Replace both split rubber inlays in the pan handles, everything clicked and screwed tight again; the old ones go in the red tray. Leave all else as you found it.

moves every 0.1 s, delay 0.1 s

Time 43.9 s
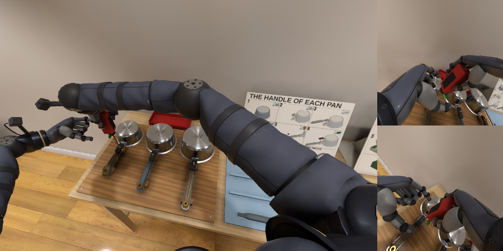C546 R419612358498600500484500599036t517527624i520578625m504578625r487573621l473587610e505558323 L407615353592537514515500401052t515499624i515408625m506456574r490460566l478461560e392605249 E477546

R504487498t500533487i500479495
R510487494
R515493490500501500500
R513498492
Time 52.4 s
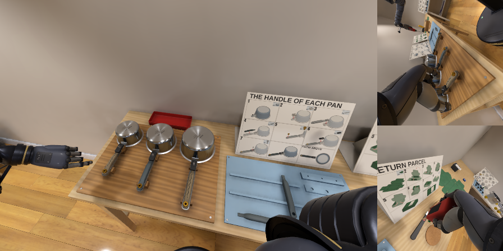C546 R700593311499600502600501509036t515527624i521577625m504578625r487574622l473587610e632563241 L396634329517582555402507520052t515498625i515408625m506456574r490460566l478461560e386604237 E477546

R535507458500509499500e499500494
R535507458500509499500
R535507458500509499500
R535506458499508499500
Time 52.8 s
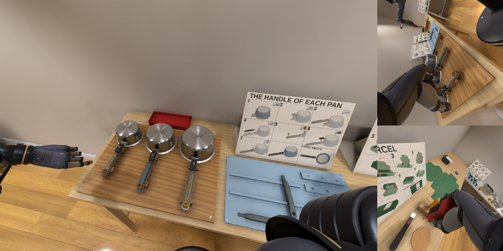C546 R715597293499600502600501496036t515527624i521577625m504578625r487574622l473587610e632564239 L396633329517582555402507520052t515498625i515408625m506456574r490460566l478461560e386604237 E477546

R534506460499508500500
R531507463500508500500
R522508474500506499500
R512509486
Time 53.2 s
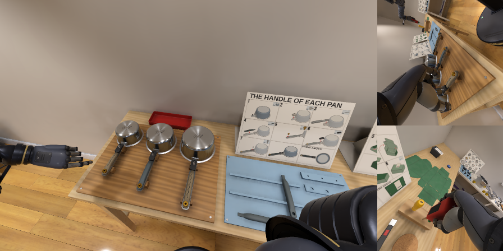C546 R730601275498600502599502484036t515527624i521577625m504578625r487574622l473587610e633561245 L396633329517582555402507520052t515498625i515408625m506456574r490460566l478461560e385604237 E477546

R504505496
R501501499
R500498500500501499500
R499498500
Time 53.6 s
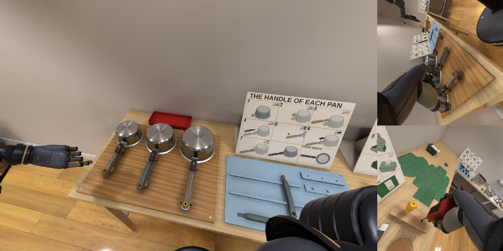C546 R733604271499600502598501482036t515527624i521577625m504578625r487574622l473587610e633561248 L396633329517582555402507520052t515498625i515408625m506456574r490460566l478461560e385604237 E477546

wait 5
L499500500
R499498500
hold
hold
R499503497499500501500
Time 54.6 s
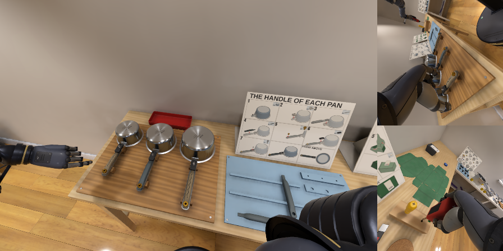C546 R733604271500600502598501481036t515527624i521577625m504578625r487574622l473587610e633561247 L396633329517582555402507520052t515498625i515408625m506456574r490460566l478461560e385604237 E477546

R498509495
R498511496
R499509498500501500500
R499508499
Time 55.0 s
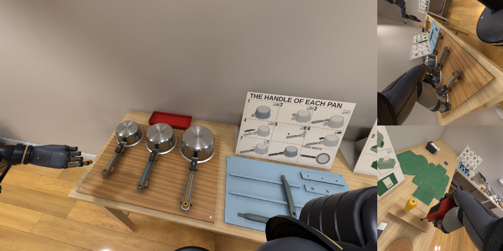C546 R733607270499600501598501481036t515527624i521577625m504578625r487574622l473587610e633563247 L396633329517582555402507520052t515498625i515408625m506456574r490460566l478461560e385604237 E477546

R499507500
hold
Rt501534486i501480496m499490498r501494498
R500498500
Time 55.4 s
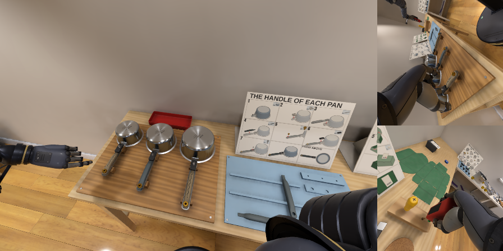C546 R732610270499600501598502480036t515527624i521577625m504578625r487574622l473587610e633565247 L396633329517582555402507520052t515498625i515408625m506456574r490460566l478461560e385604237 E477546

hold
hold
R499507500
R499516499
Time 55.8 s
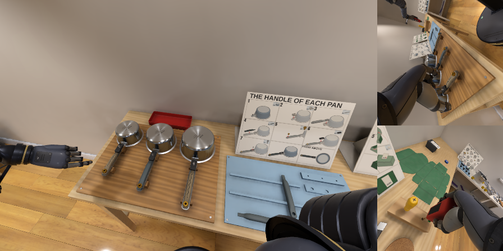C546 R733610270499600501598502480036t514527624i522577625m504578625r488574621l473587610e633565247 L396633329517582555402507520052t515498625i515408625m506456574r490460566l478461560e385604237 E477546

R500522499
R500523500
R499519500
R499514500t503534487r501494499
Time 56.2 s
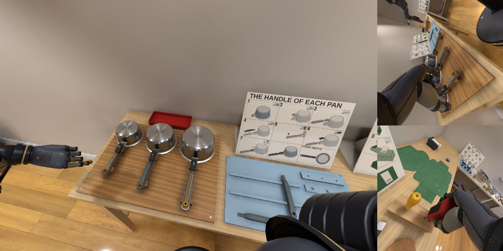C546 R733619270499600501598502480036t514527624i522577625m504578625r488574621l473587610e632569249 L396633329517582555402507520052t515498625i515408625m506456574r490460566l478461560e385604237 E477546

R499506499
hold
hold
R500498500
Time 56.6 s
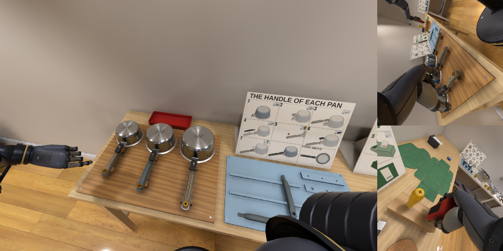C546 R732623270499600501598502480036t514527624i522577625m504578625r488575622l473587610e632571249 L396633329517582555402507520052t515498625i515408625m506456574r490460566l478461560e385604237 E477546

R500499500t502526491i499485497m500492498r500495499
Rt501509498i500495500m500497500r500498500
Rt500499500i500501500m500501500r500501500
Rt500498500i500502500m500502500r500503500l500502499
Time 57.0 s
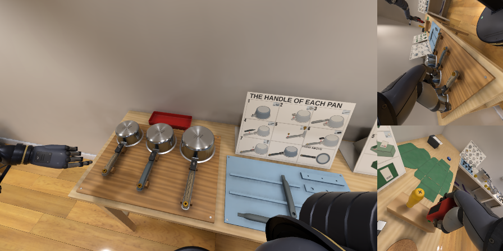C546 R733624270499600501598502480037t514526624i522578625m504578625r487574622l473587610e632571250 L396633329517582555402507520052t515498625i515408625m506456574r490460566l478461560e386604237 E477546

Rt499497500i500503500m500504500r500504500l500504499
Rt500497500i500504500m500504500r500505500l500505498
R500497500t500483500i500511500m500511500r500511500l500510496
R500487500t500481500i499513500m500513500r500512500l499514494
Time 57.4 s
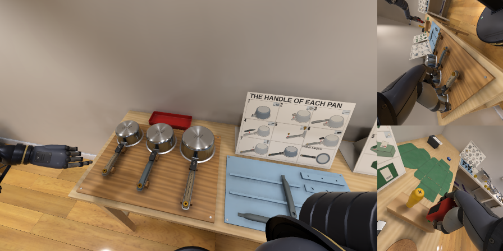C546 R733623270499600501598501480044t514522624i522581625m504582625r487579622l473589609e632571250 L396633329517582555402507520052t515498625i515408625m506456574r490460566l478461560e386604237 E477546

R500475500i499508500m500508500l499512495
R499462499t501493500i499501500m500501500l499506497
R497455500l500499501
R487461503m500498500l500496502
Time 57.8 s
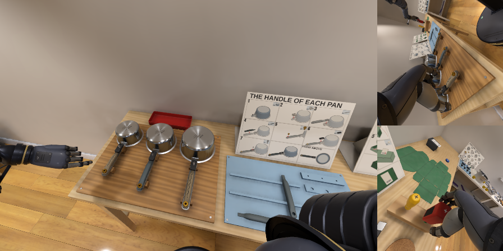C546 R733613270499600501598501480073t514504624i521592625m504592625r487590622l472601604e633566248 L396633329517582555402507520052t515498625i515408625m506456574r490460566l478461560e386604237 E477546

R476473505i500499500l500495502e497495467
R474487504l500495502
R477497503500500501500l500496502
R487502502
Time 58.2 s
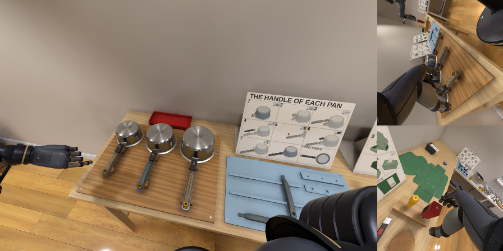C546 R725601271499600501598501480072t515503625i521590625m504591625r487590622l473593608e631564236 L396633329517582555402507520052t515498625i515408625m506456574r490460566l478461560e386604237 E477546

Rl499501500
R499501501
hold
hold
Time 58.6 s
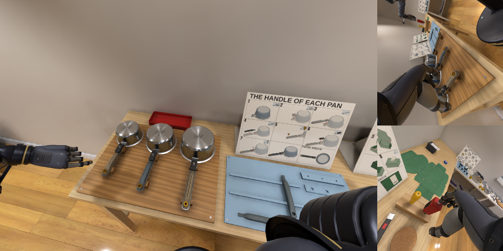C546 R722602272498600501598502480072t515503625i521590625m504591625r487590622l472592608e630565233 L396634329517582555402507520052t515498625i515408625m506456574r490460566l478461560e386604237 E477546

R490499507500496500500 L504497490497497499500t500498500i500504498
R478498517500493500500 L510494480494494499500t501494495i501512485
R467497524500490500500 L516492469491491499500t500490488i501513483
R460497528500488500500 L519490463488489499500t501489483i502510486e490500464
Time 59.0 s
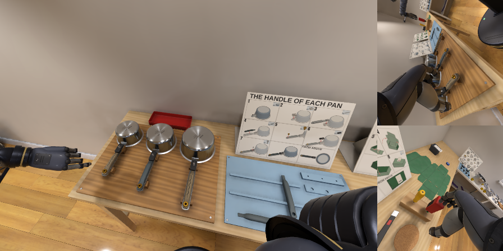C546 R717601275499600500599502485072t515503625i521590625m504591625r487590622l472592608e629566230 L398632325515584552402508516045t515496624i515414622m506456574r490460566l478461560e385605233 E477546

R457497532500487500500 L521490460487488499500t500491486i501510495e489496463
R456497533500487501500 L522490460487488499500t501489492i501510499
R456497534500486501500 L522489460487489498500t501490498i501505500
R455498534500486501500 L521489460487489498500t501490500i500505500
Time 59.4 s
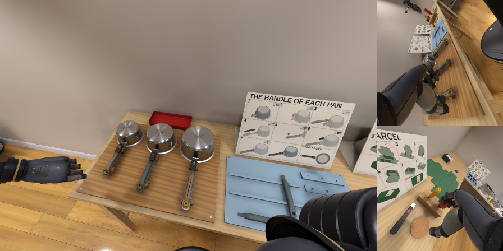C546 R700600288499600500600501503072t515503625i521590625m504591625r487590622l472592608e627569225 L407628308508592539401510497025t516482607i517429608m506456574r490460566l478461560e381604217 E477546

R455497533500486501500 L521489460487488498500t500501500i501503499r500500499l501500499
R456497533501487501500 L521490460487488498500t500496497i501509496m500500498r500500498l501499498
R456497533501487501500 L520490462487489498500t500500499i500502500m500501500r501500500l501500500
R456497533500486501500 L518491466488490499500t501498500m500500501r500500501l500500501
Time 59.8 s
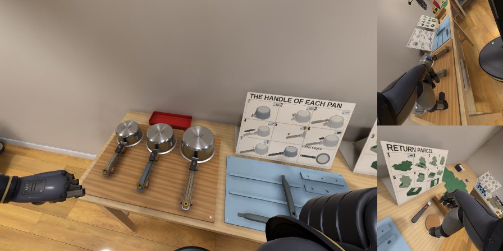C546 R681599303499600500597501523072t515503625i521590625m504591625r487590622l472592608e627569224 L416624290505597522403510478015t517476606i518435607m506456574r490460565l479461559e377599203 E477546

R456497534500486501500e504502511 L514493473490492499500i500500501m500500501
R456497534500487500500e505503515 L510495481493494499500t501492498i502508497m500500498r499500498l500500498
R456497533500487500500 L505498491t500498500i500499500m500499500r499500500l500500499
R455497533500486501500 Lm500500501r500500501l500500501
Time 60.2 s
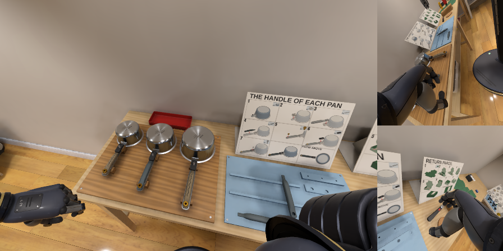C546 R662597317499600500591501542072t515503625i521590625m504591625r487590622l472592608e628570229 L422621278504600508407507465010t518472606i518438607m506457574r490460566l479461559e375592195 E477546

R455497533500486501500 L500500500r500500501l500500501
R456497533500487500500e507496525
R457497533500487500500e506497529
R456497533500487500500e505497532
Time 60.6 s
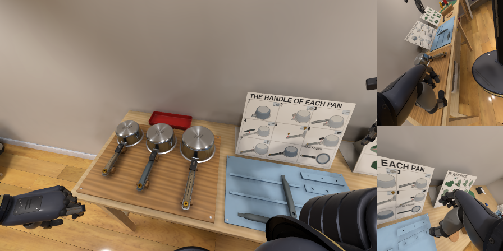C546 R643596331499600499581501559072t515503625i521590625m504591625r487590622l472592608e631567238 L423620277504600508407507464011t518471606i518435607m506457574r490460566l478461560e375592195 E477546

R456497533500487501500
R456497533500486501500
R456496533500486500500
R456496532501487500500
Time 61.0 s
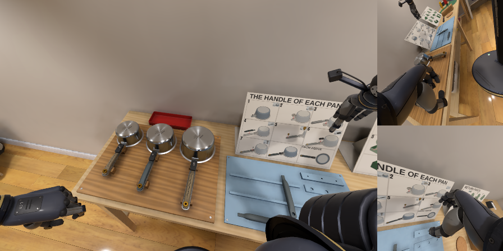C546 R624595345499600499568502574072t515503625i521590625m504591625r487590622l472592608e633565252 L423621277504600507407507464011t518471606i518434607m506457574r490460566l478461560e375592195 E477546

R456497532501487500500e497493540
R456498533500487500500
R456499533500487500500
R456499533500486501500
